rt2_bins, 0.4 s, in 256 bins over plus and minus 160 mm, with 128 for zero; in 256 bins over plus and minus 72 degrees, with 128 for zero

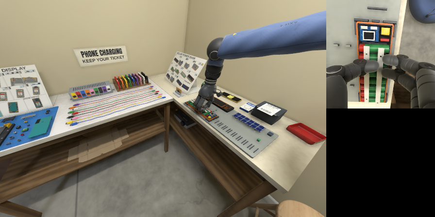R 761 11 43, -1 1 -100, -79 62 2, 4, tips 0 -14 159, 15 12 160, -15 12 160. Camera 137 30 475, 74 31 -60, 38 -92 0

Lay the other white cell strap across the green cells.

0 127 129 124 129 128 128 255 128 128 128 128 128 128 128 128 128
